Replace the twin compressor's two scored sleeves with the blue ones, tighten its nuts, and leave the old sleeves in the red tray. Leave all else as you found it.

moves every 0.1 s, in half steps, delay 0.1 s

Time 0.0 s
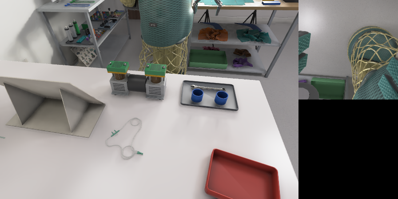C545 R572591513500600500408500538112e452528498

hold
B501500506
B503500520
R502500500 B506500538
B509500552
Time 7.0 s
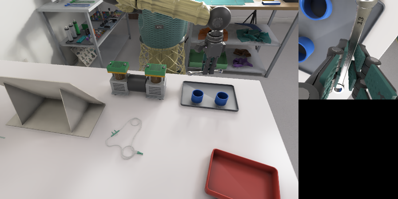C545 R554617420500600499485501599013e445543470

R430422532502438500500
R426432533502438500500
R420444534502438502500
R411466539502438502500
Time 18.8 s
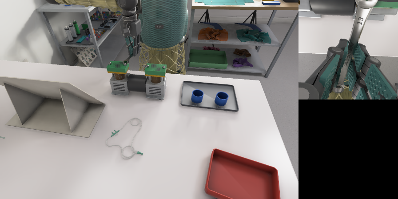C545 R470607443500600500410500543013e366551504

R497500481
R499500484
R500498490
hold
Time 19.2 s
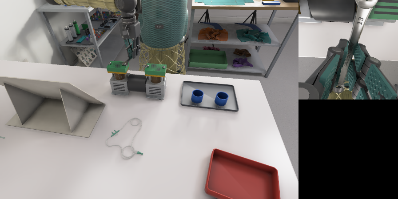C545 R469607440500600501410500543013e367551503

hold
R490498502498486502500
R481498505498474502500
R475498506498468502500
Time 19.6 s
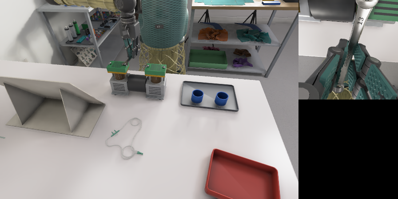C545 R468607440501600500407500535013e365552505

R473498506500466502500
R471498504500466502500
R471498502500468502500
R472498500500468502500
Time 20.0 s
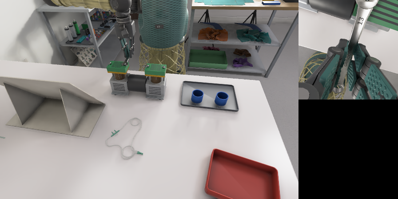C545 R462607442501600501401501512013e361555508

R472498500498468502500
R472500498498470502500e484516512
R474498496498470502500
R477498494500472502500
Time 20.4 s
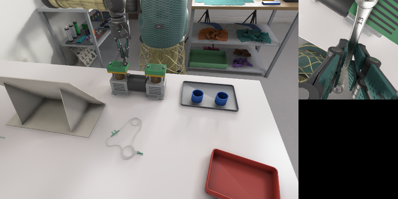C545 R457607441501600500401501487013e358558510

R479498493500474502500
R486500496498484502500
R494500497
hold
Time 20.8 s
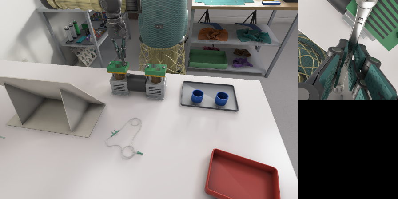C545 R454607441501600500403501474013e356559512

R500498498500502502500
R498498500
R493498509
R487494520
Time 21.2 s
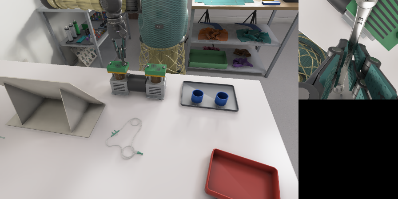C545 R453607441500600500403500474013e356559512

R486476522
R489460519500508500500
R498466514500532500500
R502482510500554500500
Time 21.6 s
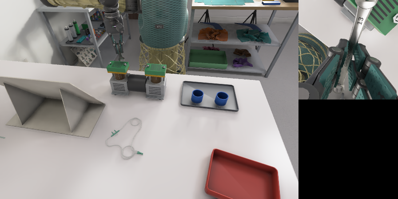C545 R451601446500600500401500485013e354556516

R505494509500564500500e501490504
R505500509500566500500
R505506509500560500500
R505512509500548498500
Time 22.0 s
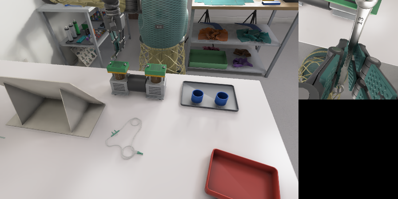C545 R452601447500600500405500532013e354553517

R503520505500528498500
R500522500500510500500
R500514500
R502504500500500500500
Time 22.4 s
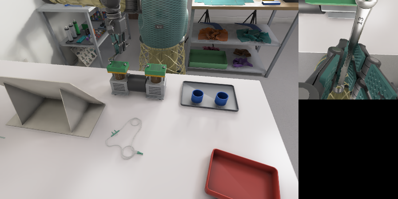C545 R452605448500600500410500544013e354554517

hold
R500498500
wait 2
R498506498
R497512493500498500500
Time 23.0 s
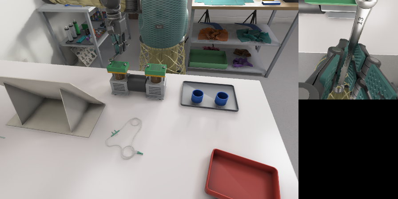C545 R452605448500600500410500544013e354554517

R496508487
R497502483
R497500481
R497500483
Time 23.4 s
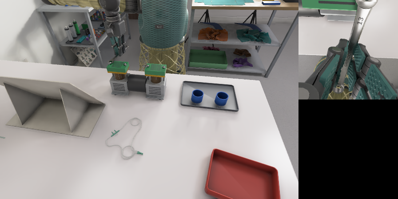C545 R451607445500600500410500543013e354555516

hold
R500498498
hold
hold
R490498502500488502500
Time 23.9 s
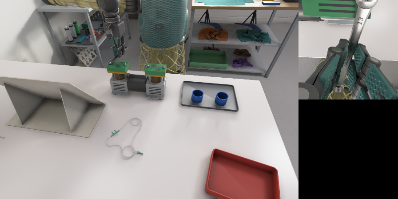C545 R451607444501600500410500543013e355555516

R481498507500474502500
R477498506498470502500
R475498506500468502500
R473498504500466502500e486514514
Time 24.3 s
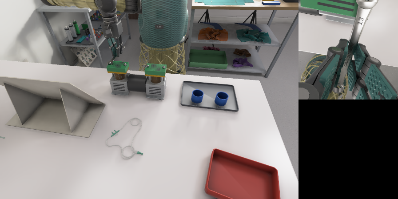C545 R447607445501600500403501525013e352557519

R473498504500466502500e486516514
R473498502500468502500
R474498500500470502500
R474498498498470502500
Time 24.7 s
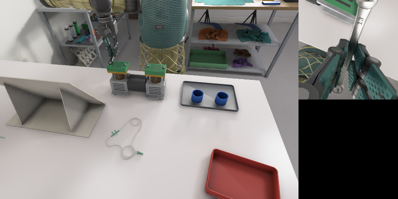C545 R442607445501600501400501500013e349560522

R474498496498470502500
R474498496500470502500
R479498495500474502500
R486498496498486502500
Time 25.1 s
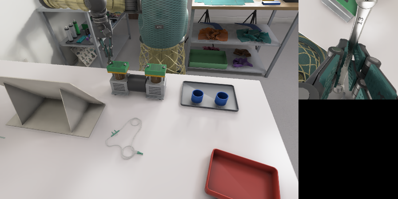C545 R436607445501600501403501477013e347561524

R494498499498496502500
hold
hold
R494498511
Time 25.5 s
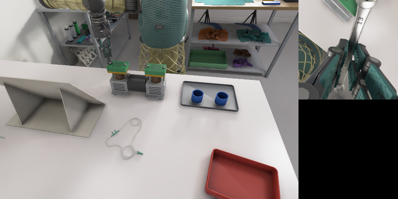C545 R436607445500600500403500474013e347562525

R489494521
R489476521
R502460514500506500500
R545466497500520500500e523480471
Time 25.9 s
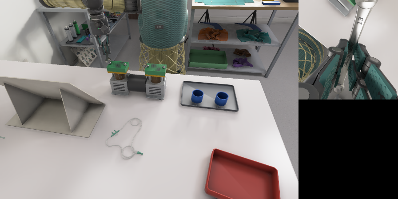C545 R434602448500600500403500477013e345560528

R588482481502534500500
R610496471502542502500
R612498471500546500500
R611498475498546498500
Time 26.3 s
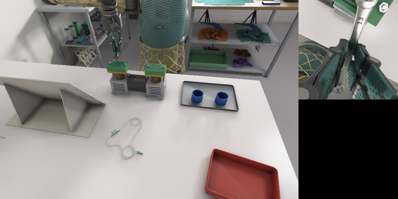C545 R455600443499600501400499506013e358553513

R613498473498544498500e576472429
R616500470498544500500
R616500470498544500500
R614498471498546498500
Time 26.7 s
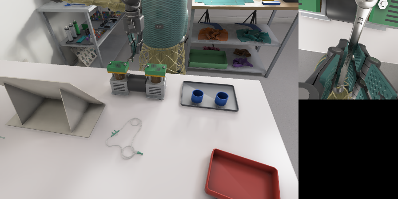C545 R480600437499600501408499539013e377546497

R614498471498546498500
R612498471498544500500
R612498471498544500500
R614498471498546498500
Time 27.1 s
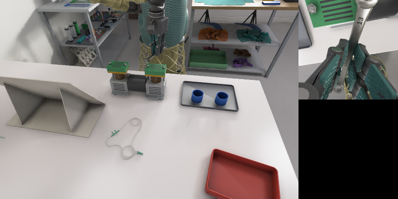C545 R505600430499600501427499568013e398539485

R614498471498546498500e602488459
R614498471498546498500e605490464
R612502471498544498500
R606512472498544500500
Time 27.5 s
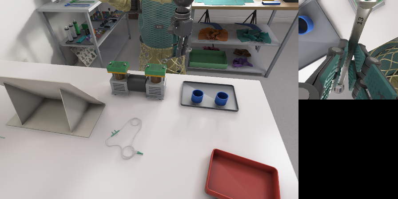C545 R530601424500600501454499589013e422536477

R599530475498546500500
R589556477498546498500
R578574478498544498500
R574584477498546498500
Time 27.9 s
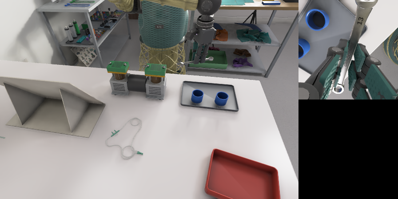C545 R550612419500600501487499599013e443539472

R574586479498544500500
R568586482498540500500
R557586485498534500500
R534584491496522497500
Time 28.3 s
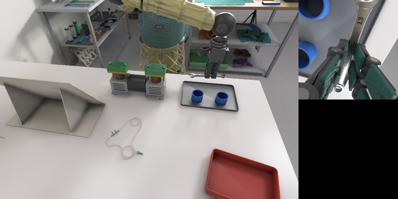C545 R565631415499600501518499598013e459548468

R510582498
R498558498
R496532499
R498514500
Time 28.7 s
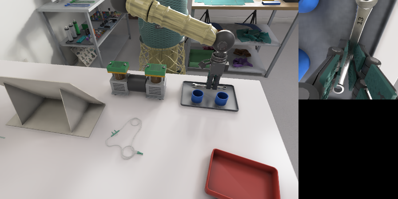C545 R566644415500600500521500598013e461555466

R498508500
hold
hold
hold
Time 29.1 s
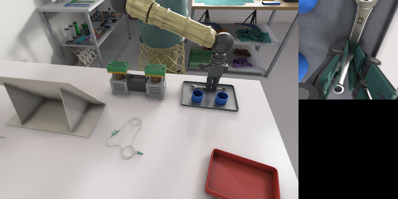C545 R566645415500600500521500598013e461555465

R500500500502500500512
hold
hold
hold
R500498502
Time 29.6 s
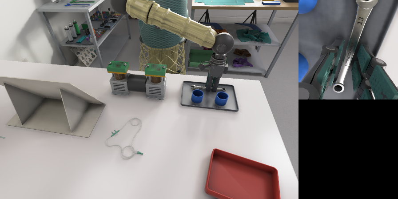C545 R566645414500600501521499598025e461556465

R500488502
R498474500500504500515
R482450499500526500500
R462432498500552500500
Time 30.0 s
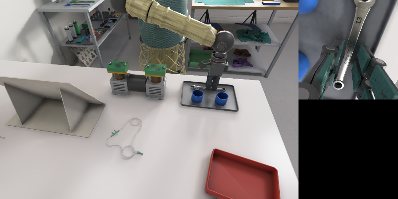C545 R565641415500600501525499597036e459552466

R442426495500574500500e459428526
R432432495500586500500
R426434495500592500500
R422436494500594500500
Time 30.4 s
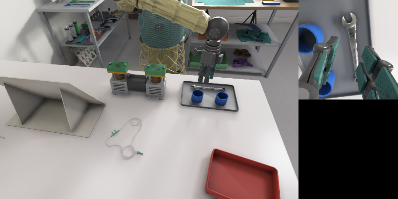C545 R552626414500600500574500567040e449536473

R422436494500592500500
R424438494502592500500
R422438494502594500500
R422440494500592500500e466434549
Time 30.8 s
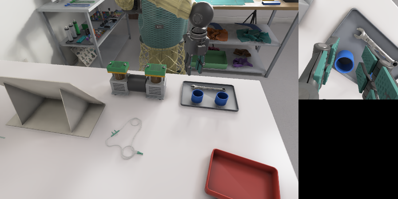C545 R535612412500600500600500502040e439522482

R422444494500592500500e470436550
R418450493502592500500e470444548
R416470493502588500500e473454544
R418486493500580500500
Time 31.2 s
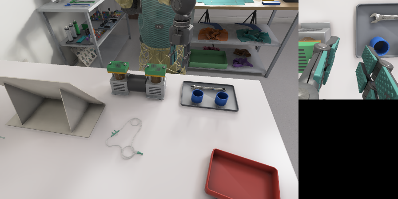C545 R517601411500600500578500437040e432509492

R438494496500560500500
R462496498500536500500
R484500498500518502500
R496500499
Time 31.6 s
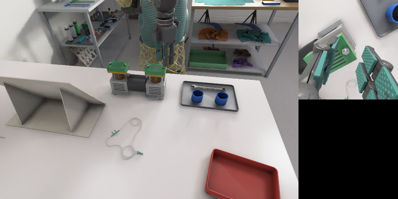C545 R505600410501600500547499412040e429505497

hold
hold
R502518502500498500481
R503534505500496500500
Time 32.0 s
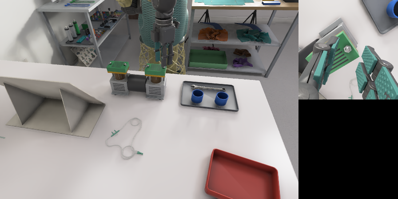C545 R505600410500600499547499412040e429506496

R503534505
R502520502
R502512502
R500508500
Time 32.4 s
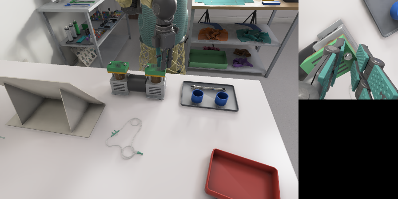C545 R506606411500600499548500412021e429507495

hold
R500500500
R500500500500500500479
hold
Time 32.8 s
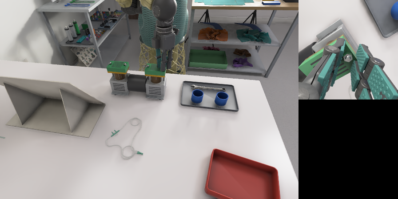C545 R506607411500600500548500412021e429508495

hold
hold
hold
hold
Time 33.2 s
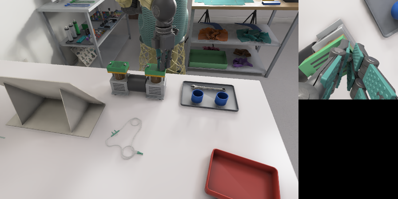C545 R505607411500600500548500412008e429508495

R502500502500476500500
R502500502500432500500
R502500502502402500500
R502500502502392500500
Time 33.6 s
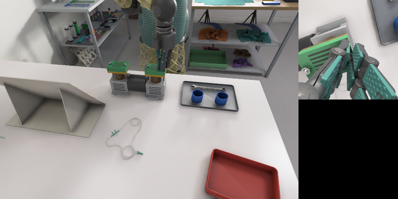C545 R505607411500600500581500441008e424513492

R504500503500390500500
R502500502500390500500
R502500502502390500500
R502500502502392500500
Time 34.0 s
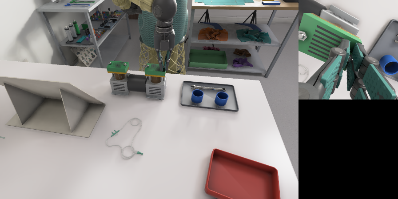C545 R505607411499600500598501519008e416523487

R502500502502390500500
R502500502502390498500
R502502502502392498500
R502502502500390500500
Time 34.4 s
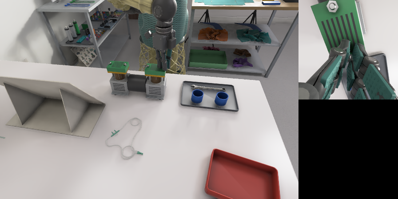C545 R505607411500600500553500585008e411532484

R502502502500392500500
R502502502502394500500
R502502502502396500500
R504502503500396500500
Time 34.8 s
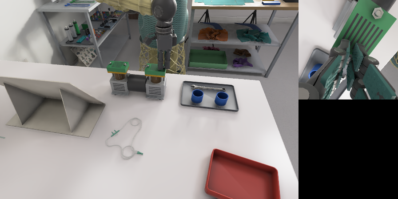C545 R505607411500600500475500597008e408540481

R504502503500396500500
R502502502502396500500
R502502502502396500500
R504502503500396500500
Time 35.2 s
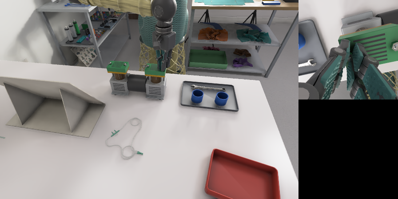C545 R505607411500600500414500551008e406547479

R504502503500396500500
R504502503500394500500
R504502503500396500500
R504502503500396500500
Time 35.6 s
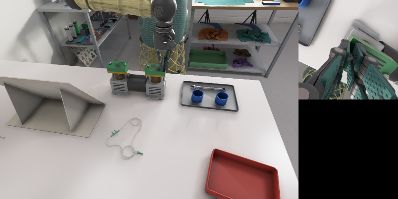C545 R505607411500600500403500475008e405552477

R504502503500400500500
R504502503500434500500
hold
hold
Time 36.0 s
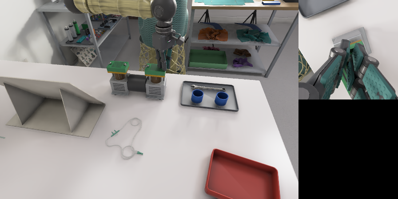C545 R505607411500600500426500433008e404555476

hold
R502502502
R502502500502498500512
hold
R502502500500500500500
hold
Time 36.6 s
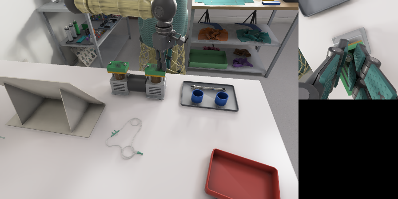C545 R506607410500600500426500432020e404555476

R498500500500508500500
R498500502500544500500
R498500502500580500500
R502500500500596500500
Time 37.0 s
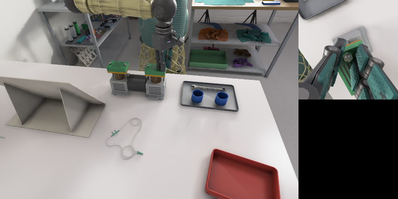C545 R505607411500600500413500451020e404553477

R502500498500600500500
R502500500500602500500
R500500500500604500500
R502500500498606500500
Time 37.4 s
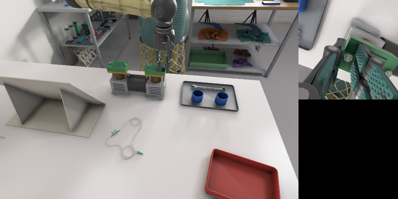C545 R505607411500600500403500525020e406547478

R502500500498606500500
R502500500500606498500
R500500500500606498500
R500500500500606500500
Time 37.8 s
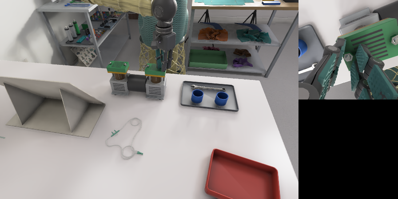C545 R505607411500600500451500587020e408540481

R500500500500606500500
R502500500500606500500
R500500500500606500500
R500500500498604500500
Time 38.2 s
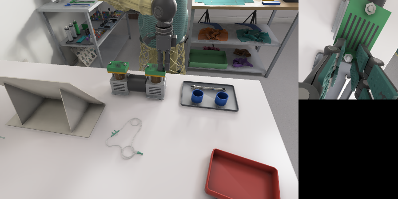C545 R505607411500600501530499595020e411533483

R500500500498604500500
R500500500500606498500
R502500500500606498500
R500498500500604500500
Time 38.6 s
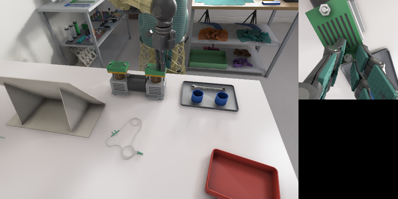C545 R505607410500600500590499545020e415525486

R502500502500604500500
R502500500500606500500
R500498500500606500500
R500498500498604500500
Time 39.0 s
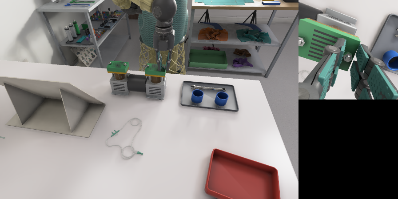C545 R505607410500600501594500466020e422516490

R500498500498606500500
R500498500500606500500
R500498500500602500500
R500498500500568500500
